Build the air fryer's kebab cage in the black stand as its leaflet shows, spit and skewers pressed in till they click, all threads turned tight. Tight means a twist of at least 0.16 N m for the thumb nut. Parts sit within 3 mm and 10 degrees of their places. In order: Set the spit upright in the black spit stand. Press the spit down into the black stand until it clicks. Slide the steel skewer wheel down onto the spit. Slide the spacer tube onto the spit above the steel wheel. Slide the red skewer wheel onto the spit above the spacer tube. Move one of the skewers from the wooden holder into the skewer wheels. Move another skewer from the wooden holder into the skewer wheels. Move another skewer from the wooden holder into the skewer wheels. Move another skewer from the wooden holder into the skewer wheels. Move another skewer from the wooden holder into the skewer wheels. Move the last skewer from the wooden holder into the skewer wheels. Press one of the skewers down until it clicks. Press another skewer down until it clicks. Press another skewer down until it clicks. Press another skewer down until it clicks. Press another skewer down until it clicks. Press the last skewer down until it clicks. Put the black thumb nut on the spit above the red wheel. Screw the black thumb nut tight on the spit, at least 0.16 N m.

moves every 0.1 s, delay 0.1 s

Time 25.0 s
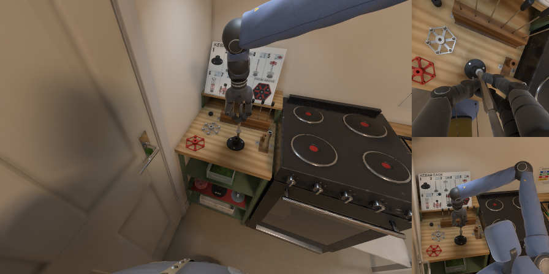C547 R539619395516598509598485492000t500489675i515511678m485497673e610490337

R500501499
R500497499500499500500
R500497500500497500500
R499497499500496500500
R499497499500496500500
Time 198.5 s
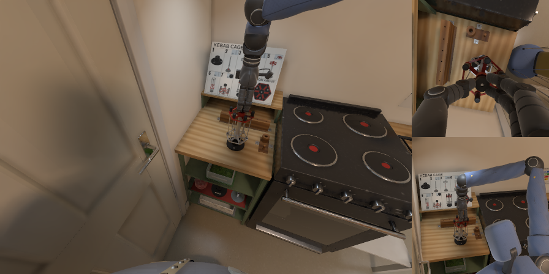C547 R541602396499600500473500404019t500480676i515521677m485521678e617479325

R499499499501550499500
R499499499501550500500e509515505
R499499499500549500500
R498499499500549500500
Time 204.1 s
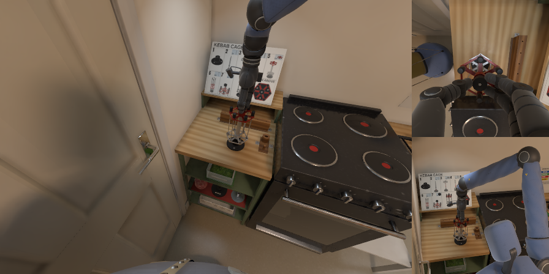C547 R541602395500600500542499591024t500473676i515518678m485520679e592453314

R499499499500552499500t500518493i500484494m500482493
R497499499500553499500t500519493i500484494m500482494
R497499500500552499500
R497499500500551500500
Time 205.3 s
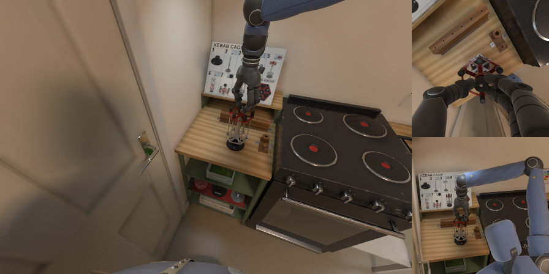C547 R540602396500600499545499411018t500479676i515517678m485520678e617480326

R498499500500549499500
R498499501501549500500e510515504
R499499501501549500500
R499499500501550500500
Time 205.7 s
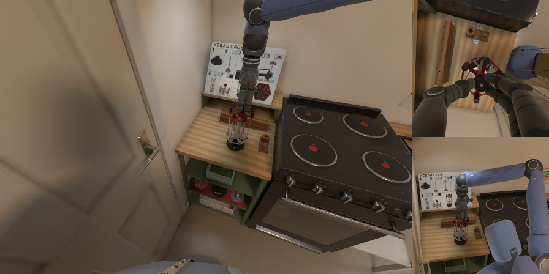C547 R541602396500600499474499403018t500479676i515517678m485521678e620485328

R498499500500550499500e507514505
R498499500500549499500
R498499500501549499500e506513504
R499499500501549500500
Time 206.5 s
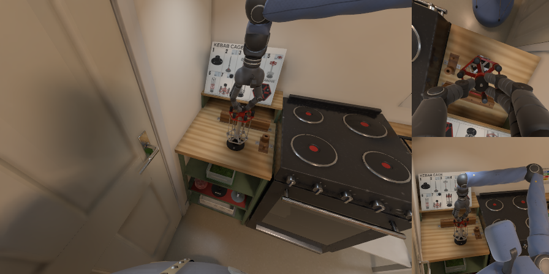C547 R541602395499600500401499516018t500478676i515517678m485520678e627495331

R499499500501550499500e503511504
R499499500501549499500e500500501
R499499499500547500500e497493498
R499499499500546500500t500513495i500487495m500486495
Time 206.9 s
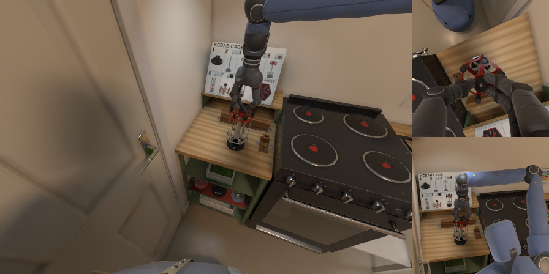C547 R541602395500600501437499577018t500478676i515517678m485520678e627498332

R498499499500547499500t500504499i500496499m500495499e501507503
R498499499500547499500t500499500i500501500m500501500
R499499499500533500500t500498500i500502500m500502500
R499500499500512500500t500497500i500503500m500503500e501502501
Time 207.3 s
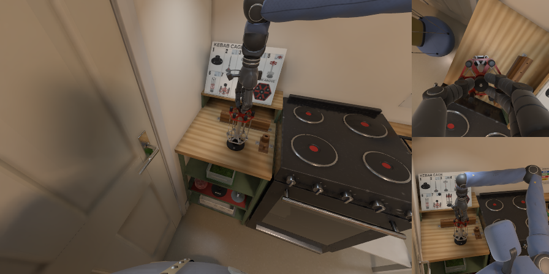C547 R540602395500600500501500600020t500477676i515518678m485521678e627499332

R499499499500487500500t500496500i500504500m500504500e493482495
R499499500500467500500t500495500i500509500m500505500e491476492
R500498499500457500500t500498500m500503500
R500498500500453500500i500505500e497490496
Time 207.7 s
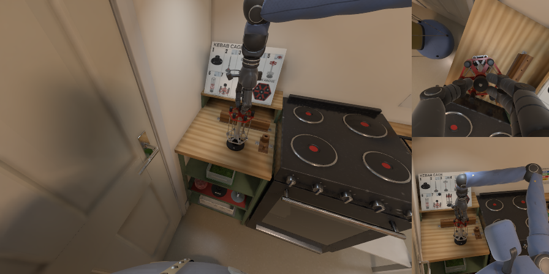C547 R540602395500600500490500599029t500472676i515523678m485525678e624493331

R500499500500451501500i500501500
R499499500500451501500e497491496
R500498499500451500500
R499498499500451500500e494489497
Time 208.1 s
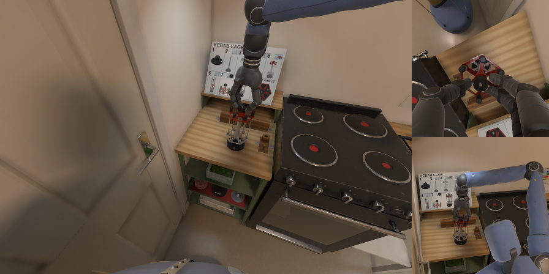C547 R541602395499600500427500569033t500472676i515527678m485527678e623489329

R499499500500452500500
R499498501500453500500
R499499500500455501500
R499499500500456501500
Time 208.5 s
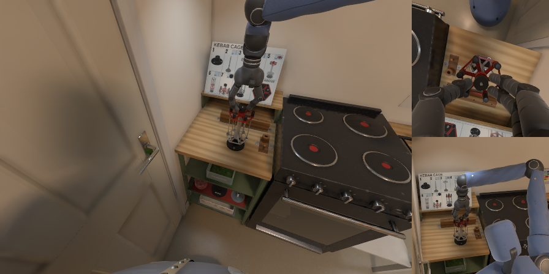C547 R541602396500600500400500504033t500472676i515527678m485527678e621484327

R499498500500454500500
R498498500500452500500
R497499499500452500500e491490498
R498499499500451500500
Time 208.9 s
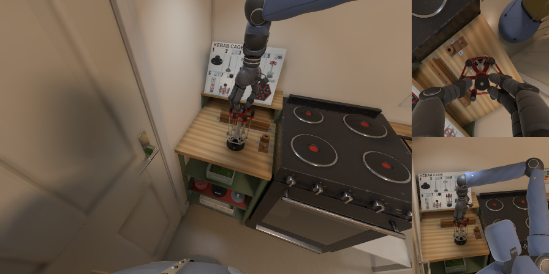C547 R541602396499600500420499440033t500472676i515527678m485527678e618481326

R498498499500450500500e489487496
R498498500500450501500
R498498499500449501500e489487496
R499499499500449500500
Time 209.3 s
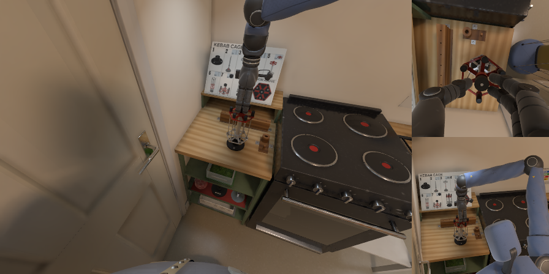C547 R541602396500600499481499402033t500472676i515527678m485527678e614475324

R498499499500449500500e486486496
R498498499500449501500
R498498499500449501500e486487495
R499498499500449500500
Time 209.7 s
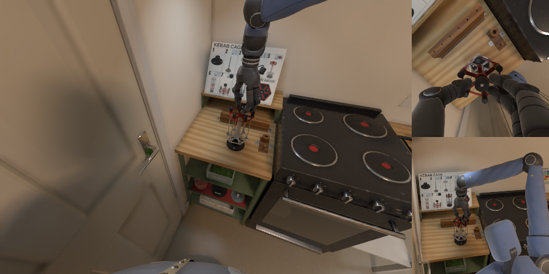C547 R540602396500600499554499416033t500472676i515527678m485527678e608468322

R498498498500449500500
R498498498500449501500e485487495
R499499498500449501500
R499499498501449500500
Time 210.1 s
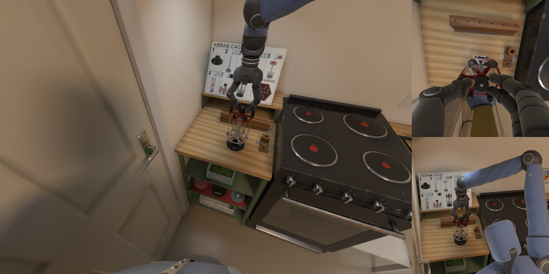C547 R540602396500600499597500476033t500472676i515527678m485527678e601461319

R499499498500449500500
R499498498500449500500e481488494
R500498499500449500500t500504500i500495500m500494500
R500498498500451500500
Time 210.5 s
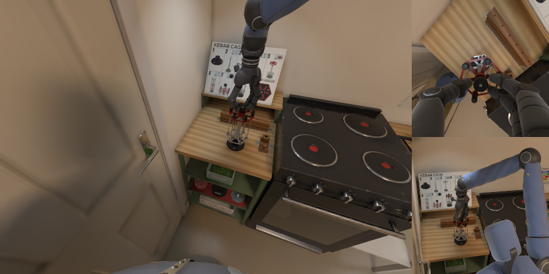C547 R540602395501600500587499550033t500472676i515527678m485527678e593455316

R500498499500454501500t500504500i500495500m500494500e491495498
R499499499500471501500t500499500i500495500m500494500
R500499499500490500500i500495500m500499499
Ri500495500
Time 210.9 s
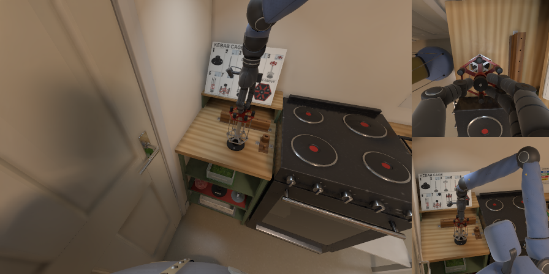C547 R541602395500600500542500591025t500474677i515521678m485521679e589452314

Rt500504499i500498499m500496499
R498499499500504500500t500512497i500494498m500491498e508508506
R497499498500521500500e534525515
R497499498500540500500t500513496i500492497m500490497e550540522
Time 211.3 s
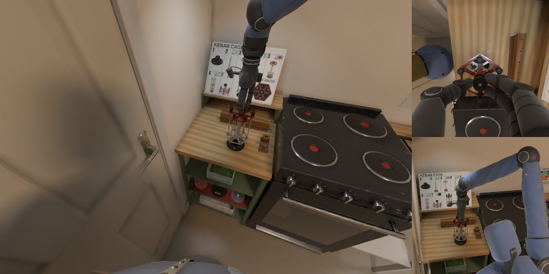C547 R541602395500600500543500590023t500474677i515519678m485519678e590452314

R498500500500550500500t500513495i500489496m500486495
R497499500500553499500t500516494i500486495m500484494
R496499500500553499500t500519492i500486494m500484493
R496499500500552500500t500520492i500485494m500483493
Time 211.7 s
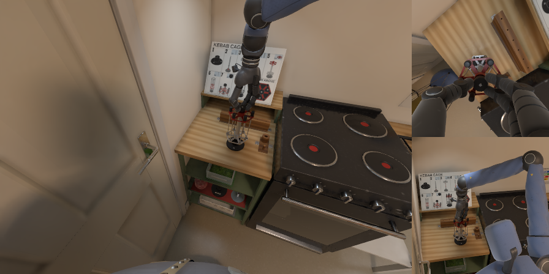C547 R540602395500600500589500545021t500475676i515519678m485519678e604464320

R497499501500552500500m500482493
R498499501500552500500t500518493e512518509
R498499501501552499500
R498499501501553499500
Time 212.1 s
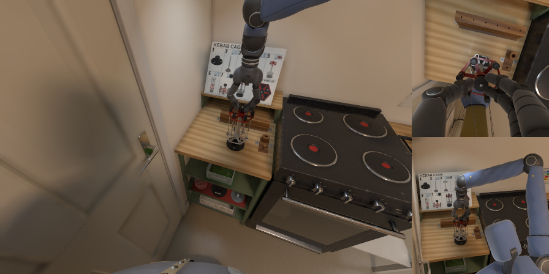C547 R540602395500600499596500471020t500477676i515519678m485519678e611472323

R498499502500552500500
R498499502500551500500e511517507
R499499501501550500500
R499499501501550499500
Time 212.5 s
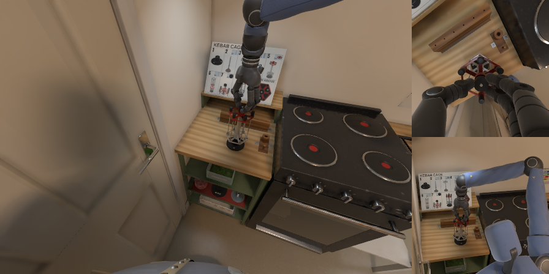C547 R540602396500600499549499413020t500477676i515520678m485520678e615478326

R499499501501550500500e510516505
R499499501501551500500
R499499501501550499500
R500499501500550499500e507514505
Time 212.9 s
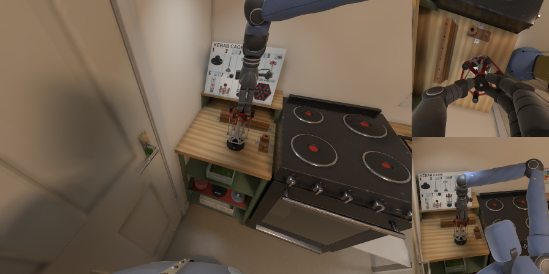C547 R541602396499600499478499402020t500477676i515520678m485519678e620484328

R499499501500550500500
R499499500501550500500
R500499500501550499500e507513504
R500499500500550499500
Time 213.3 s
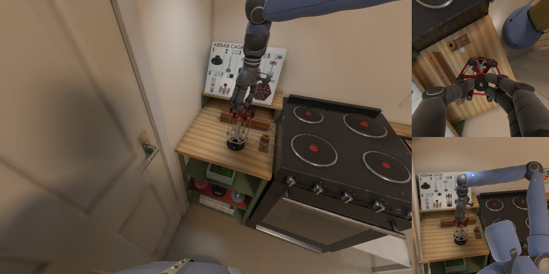C547 R541602396499600500419499442020t500477676i515520678m485519678e624490330

R499499499500550499500e505512504
R499499499500551499500
R499499499500551499500e504512504
R499499499501550499500
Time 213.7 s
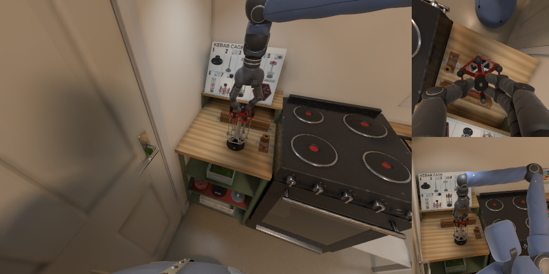C547 R541602395499600500401499511020t500477676i515519678m485519678e626495331

R499499498501550499500e503511504
R499499498500550499500e502508504
R499499499500549500500e497496500
R498499498500546500500e497495499
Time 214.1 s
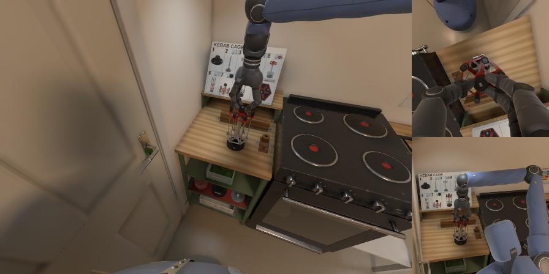C547 R541602395500600501434499575020t500477676i515519678m485519678e627498332

R498499498500546499500t500509497i500492498m500491497
R498499499500548499500t500501500i500500501m500500501e501510505
R498499499500541500500t500499500i500502500m500501500
R498499498500523500500t500498500i500503500m500503500
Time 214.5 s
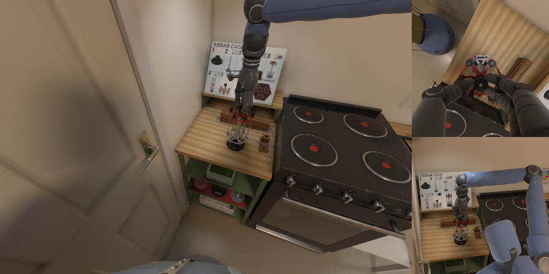C547 R541602395500600501497499600022t500475676i515520678m485519678e627498332

R498500498500500500500t500497499i500504499m500503499e496493499
R499499499500477500500m500503500e491478494
R499498500500461500500t500499500i500502500m500502500
R499498500500454500500i500503500m500504500e495488495
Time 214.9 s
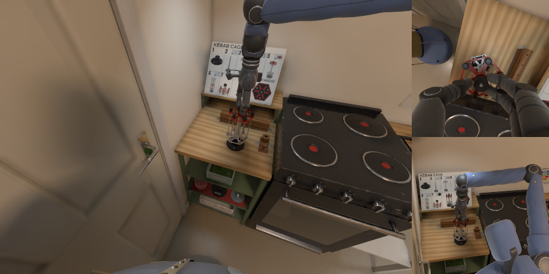C547 R540603395500600501503499600029t500472676i515524677m485523678e625495331

R500499500500452500500
R500498500500451500500e496490496
R500499500499451500500t500499500
R499498500499452501500e496490497
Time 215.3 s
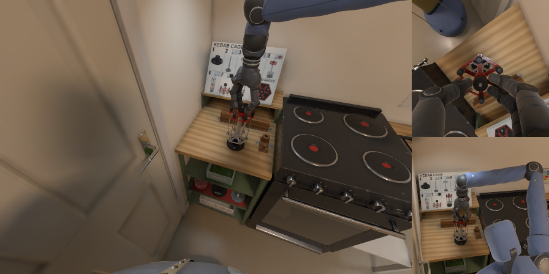C547 R541602395500600501437500578032t500472676i515526678m485526678e623489329

R499499499500451501500
R499498499501452500500e495489496
R499499500500454500500e496496499
R499498500500456500500
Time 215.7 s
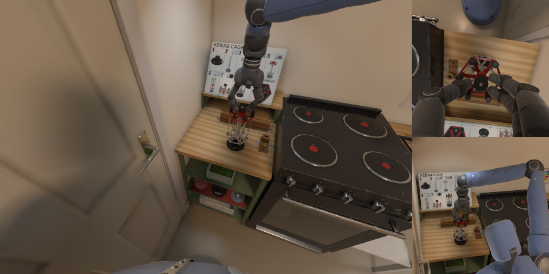C547 R541603395499600501402499518033t500471676i515526678m485527678e621484327

R499499500500455500500
R499498500500453500500
R498498500500452500500e491489498
R498499500500451500500
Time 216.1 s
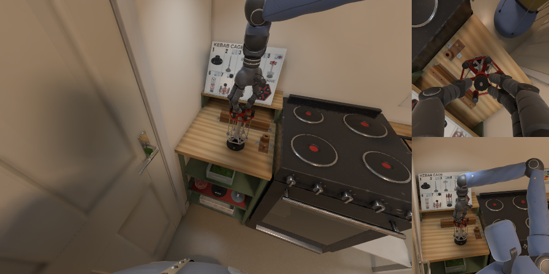C547 R541602396499600500412499452033t500471676i515526678m485527678e619482326

R498499499500451500500e490488497
R498499499500450500500
R499498500500449500500e488487496
R498498500500449501500
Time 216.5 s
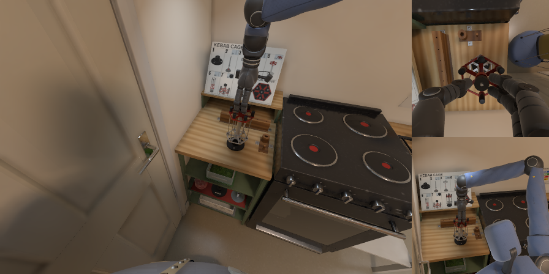C547 R541603396500600500467500406033t500471676i515526678m485527678e615476325

R498498499500449501500e487487496
R498499499500449500500
R498498499500449500500
R498498498500449500500e485487495
